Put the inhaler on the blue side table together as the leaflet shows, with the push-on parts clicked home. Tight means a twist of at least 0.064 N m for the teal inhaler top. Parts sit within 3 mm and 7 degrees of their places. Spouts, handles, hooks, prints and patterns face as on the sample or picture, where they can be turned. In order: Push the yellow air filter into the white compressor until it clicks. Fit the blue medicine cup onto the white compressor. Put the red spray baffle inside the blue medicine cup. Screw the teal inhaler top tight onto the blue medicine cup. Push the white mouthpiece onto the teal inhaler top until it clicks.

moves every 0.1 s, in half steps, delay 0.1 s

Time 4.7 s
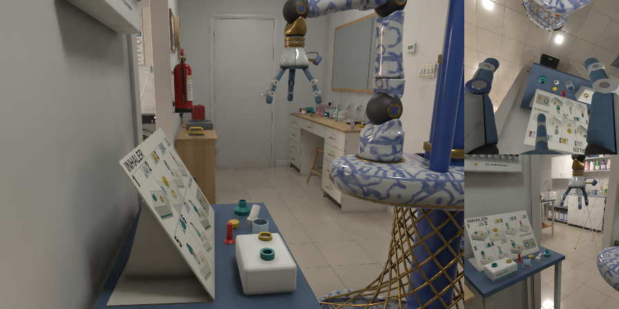C513 R544510509499600500490500400142t500418647i571541647m429541647e623436530

hold
B503504500
B510513500
B519525500
B526535500
B531542500
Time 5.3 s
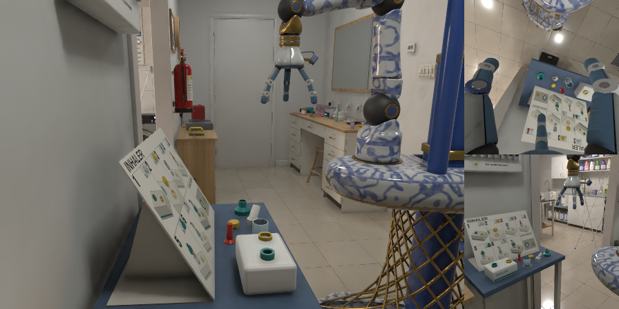C513 R538510502499600500490500400142t500418647i571541647m429541647e618436525

B533544500
B531541500
B526535500
B519526500
B510513500
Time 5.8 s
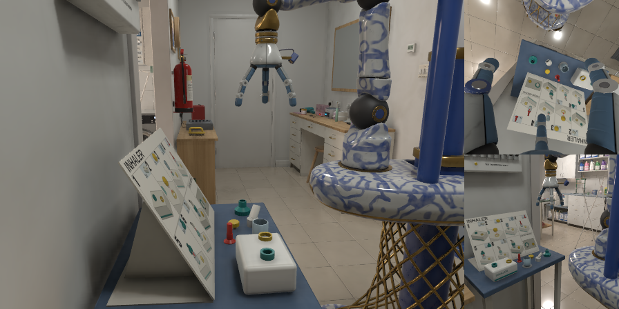C513 R519510481500600500490500400142t500418647i571541647m429541647e597436502

hold
hold
hold
hold
hold
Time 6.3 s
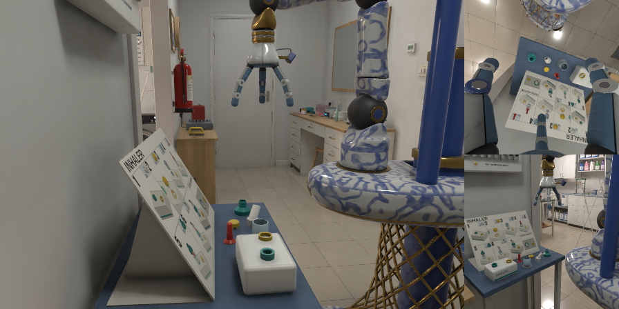C513 R518510480499600500490500400142t500418647i571541647m429541647e597436502

hold
hold
hold
R496500498t500506500i495497500m505497500
R495504495t500512500i490494500m510494500
R491514493t500511500i490494500m510494500
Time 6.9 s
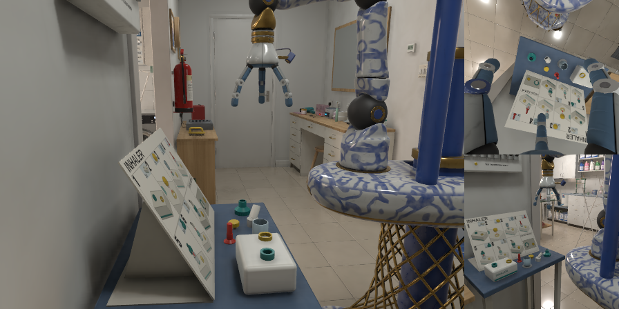C513 R518510480499600500490500400140t500422647i568539647m432539647e596436501

R489524491t500509499i491495499m509495499
R487532490t500506500i491495500m509495500
R487540488t500505500i490495500m510495500
R486546486t500506500i490494500m510494500
R484548486t500507500i490494500m510494500
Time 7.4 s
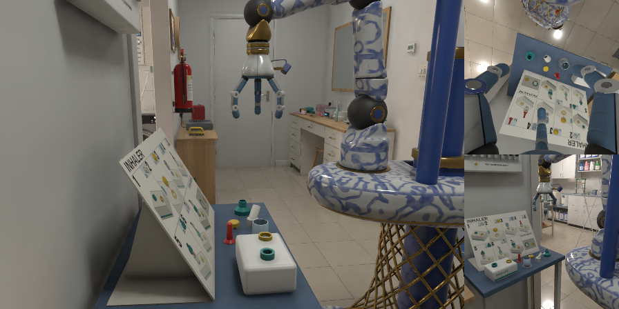C513 R514519477500600500490500400107t500435647i552530647m448530647e591437500

R485550488t500508500i490494500m510494500
R485552488t500508500i490494500m510494500
R483550488t500508500i490494500m510494500
R483550488t500508500i490494500m510494500
R485552488t500508500i490494500m510494500
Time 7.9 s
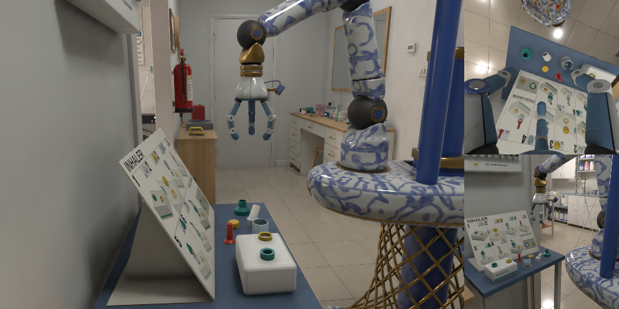C513 R510533473500600500490500400076t500448647i537521647m463521647e582438498

R485552488t500511500i495497500m505497500
R486552486t500512500i496498500m504498500
R486550486t500512500
R485550488t500504499i491495498m509495498
R485552488t500517494i476486489m524486489
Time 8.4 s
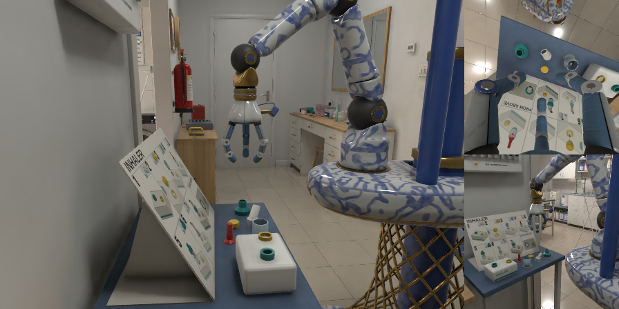C513 R506548470500600500491500400053t500464647i529517647m471517647e572441495

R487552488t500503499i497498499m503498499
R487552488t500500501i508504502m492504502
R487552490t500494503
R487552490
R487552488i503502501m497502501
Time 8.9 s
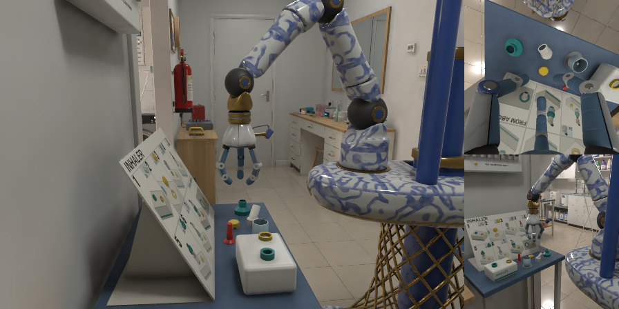C513 R502563467500600500491500400047t500467646i527515646m473515646e561447491

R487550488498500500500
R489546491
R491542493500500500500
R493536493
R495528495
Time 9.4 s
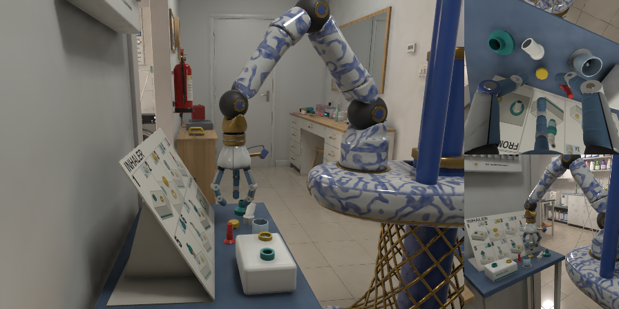C513 R499576464500600500491500400050t500467647i529516647m471516647e551454487

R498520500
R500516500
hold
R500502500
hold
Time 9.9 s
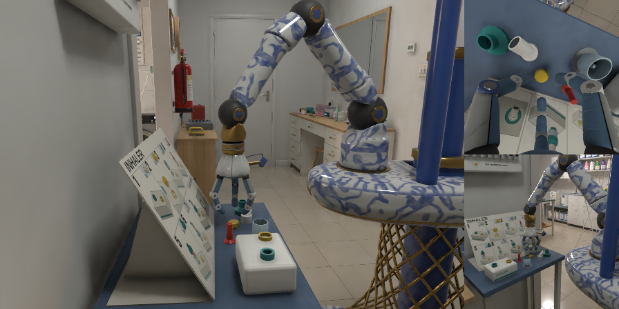C513 R498580463500600500491500400050t500467647i529516647m471516647e548456486

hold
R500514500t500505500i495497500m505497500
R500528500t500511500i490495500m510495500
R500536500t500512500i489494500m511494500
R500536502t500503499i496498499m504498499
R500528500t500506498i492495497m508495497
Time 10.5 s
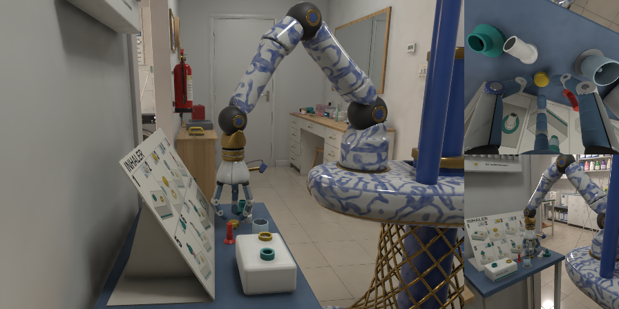C513 R499587464500600500491500400029t500478647i520512647m480512647e544460485

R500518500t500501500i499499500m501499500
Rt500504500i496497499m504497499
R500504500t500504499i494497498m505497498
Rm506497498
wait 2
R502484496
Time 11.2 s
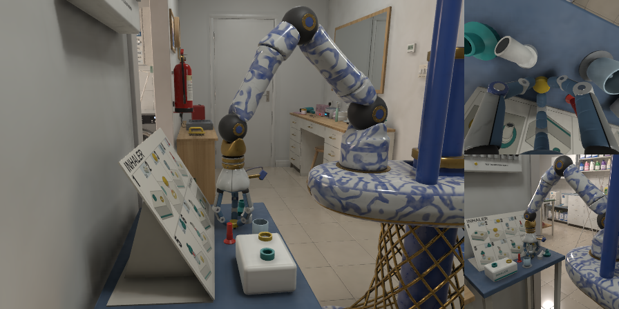C513 R498590464500600500491500400024t500479646i517510645m483510646e543462484

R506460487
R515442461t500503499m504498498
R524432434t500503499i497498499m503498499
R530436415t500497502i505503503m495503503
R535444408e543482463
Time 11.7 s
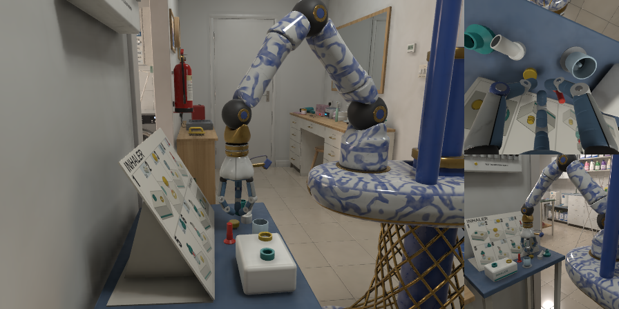C513 R501578455500600500491500400012t500484644i512507643m488507644e550456482

R536452402
R537460398
R523476430
R509492475
R500500498
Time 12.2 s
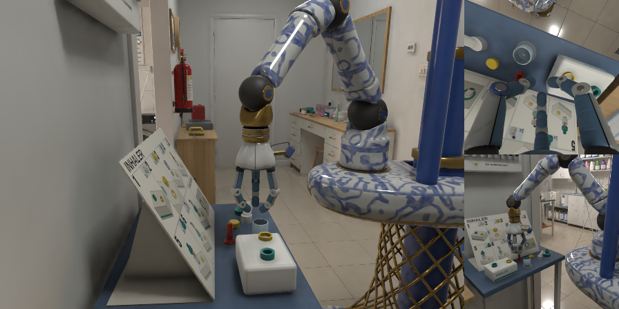C513 R511566431500600500491500400023t500480647i517510647m483510647e559453473

hold
R497504512500498500500t500495500i505503500m495503500
R490514533500494500500t500489500i510505500m490505500
R479526558500484500500t500488500i511506500m489506500
R468538583500472500500
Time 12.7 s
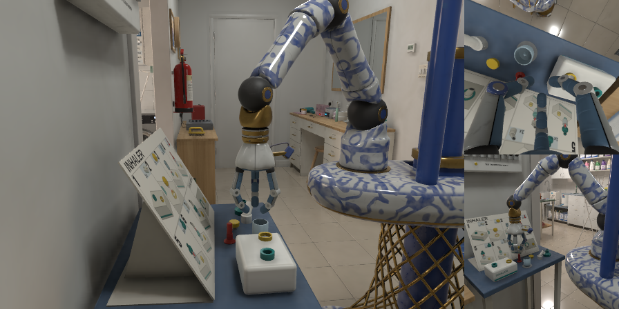C513 R510568433500600500493500400032t500475647i521512647m479512647e558453474

R462544598500466500500
R463546602500464500500
R469540589500470500500
R476530566500482500500
R487518539500492502500
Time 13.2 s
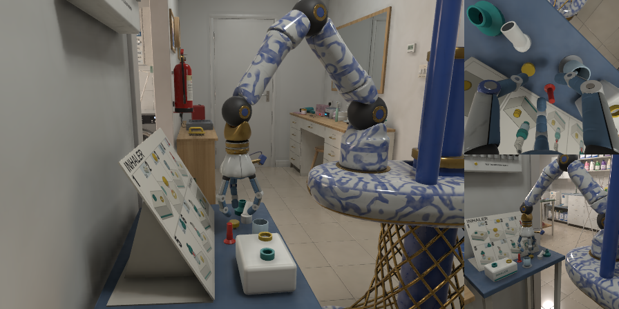C513 R500579458501600500522500402050t500467647i529516647m471516647e548456486

R496508516
hold
hold
R500512500t500503500i498499500m503498500
R500526500t500509500i493496500m508496500
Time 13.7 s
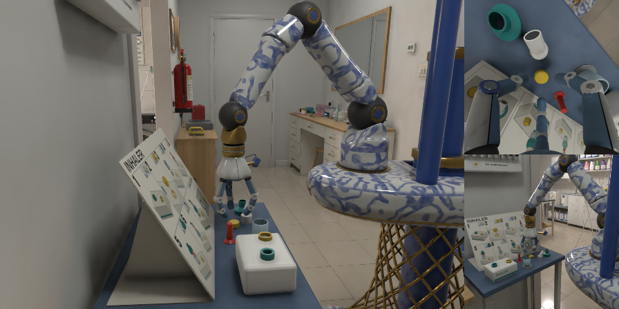C513 R499582463500600500525500403050t500467647i529516647m471517647e547457488

R498532500t500512500i490494500m511494500
R500532500t500502499i498499499m503499499
R500526500t500505498i493496497m507496497
R502518500t500503500i496498500m503498500
Rt500502500i497499500m503498500
